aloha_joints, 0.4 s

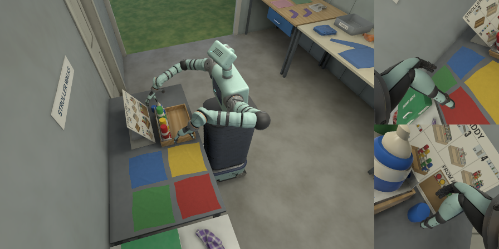R joints 46 60 -43 90 78 -61 32, 569 -288 97, 0 0 -100, 94 35 0, 73, tips 13 -3 105, 17 82 106, 4 82 106. L joints 30 125 -10 117 127 -66 48, 414 378 397, 0 0 -100, -100 0 0, 81, tips 13 10 103, 18 -89 104, 3 -90 105. Torso joints 274. Base. Camera 499 1064 1356, -10 -63 -77, -97 23 -7
[0.520, 2.175, -0.181, 2.037, 2.217, -1.145, 0.842, 1.00, 0.013, 0.010, 0.103, 0.018, -0.089, 0.104, 0.003, -0.090, 0.105, 0.797, 1.050, -0.747, 1.577, 1.353, -1.066, 0.554, 0.90, 0.013, -0.003, 0.105, 0.017, 0.082, 0.106, 0.004, 0.082, 0.106, 0.274, 0.000, 0.000, 0.000]

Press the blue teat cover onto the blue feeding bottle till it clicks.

[0.521, 2.176, -0.182, 2.037, 2.217, -1.145, 0.841, 1.00, 0.013, 0.010, 0.103, 0.018, -0.089, 0.104, 0.003, -0.090, 0.105, 0.750, 0.995, -0.762, 1.518, 1.279, -0.986, 0.509, 0.90, 0.013, -0.004, 0.105, 0.017, 0.082, 0.106, 0.004, 0.082, 0.106, 0.274, 0.000, 0.000, 0.000]
